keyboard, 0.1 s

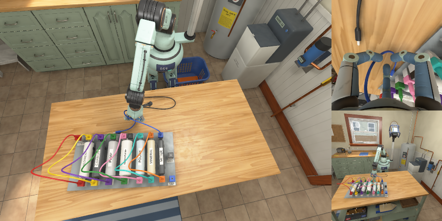R -147 880 380, -14 99 1, -4 0 -100, 20, tips 0 -18 132, 15 9 133, -16 9 133. Base. Camera 937, 4 90 44, 100 -4 0

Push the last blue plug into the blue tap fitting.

> d7 r2 w5
